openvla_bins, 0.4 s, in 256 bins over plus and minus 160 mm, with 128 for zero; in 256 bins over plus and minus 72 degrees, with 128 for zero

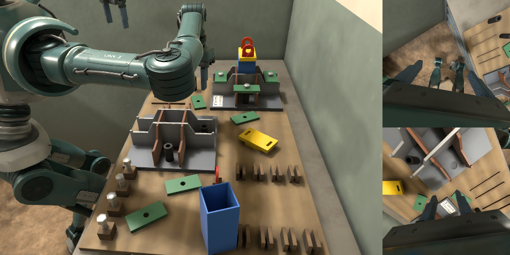R 16 -138 851, 5 81 59, -85 -27 45, 44. L -287 -408 1039, 5 80 60, 68 41 -60, 110. Base. Camera 549, -5 -80 -60

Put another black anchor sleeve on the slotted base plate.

116 75 200 130 146 141 102 128 128 128 128 128 128 255 128 128 128
